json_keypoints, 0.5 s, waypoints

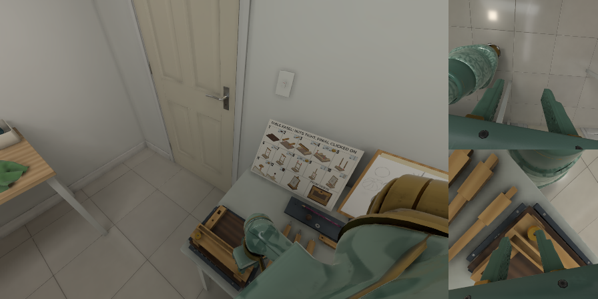R 199 -213 107, -3 9 -100, 20 98 8, 36. L 354 401 368, -1 0 -100, 98 18 -1, 54. Base. Head -35 42. Camera 98 -48 764, 61 -43 -67, -57 -82 0
{"right": {"points": [202.2, -224.3, 226.1, 193.2, -240.8, 104.4, 204.5, -186.1, 109.0]}, "left": {"points": [355.3, 401.3, 488.5, 390.7, 407.8, 368.1, 317.7, 394.5, 368.8]}, "base": [0.0, 0.0, 0.000], "head": [-0.610, 0.733]}

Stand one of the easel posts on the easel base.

{"right": {"points": [195.8, -266.1, 216.2, 200.0, -260.5, 93.2, 170.8, -214.8, 107.0]}, "left": {"points": [355.1, 401.7, 488.4, 390.5, 408.3, 368.0, 317.5, 395.0, 368.8]}, "head": [-0.609, 0.733]}
